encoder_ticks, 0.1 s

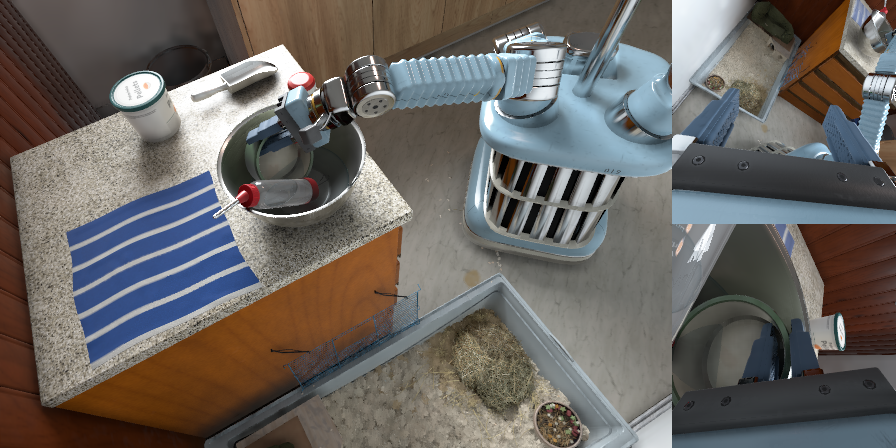R joints -18 62 -110 64 -135 -37 -61, 605 -648 852, 31 -85 -42, -7 -46 88, 18. L joints 33 -26 6 101 40 82 130, 357 276 956, 57 -61 -56, -47 -79 39, 94. Torso joints 248. Camera 1038 -316 1402, -47 -23 -85, -29 95 -10
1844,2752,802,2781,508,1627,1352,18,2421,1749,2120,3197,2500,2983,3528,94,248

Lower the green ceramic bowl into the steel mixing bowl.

1845,2744,811,2781,515,1618,1355,0,2421,1749,2120,3198,2500,2983,3528,94,248
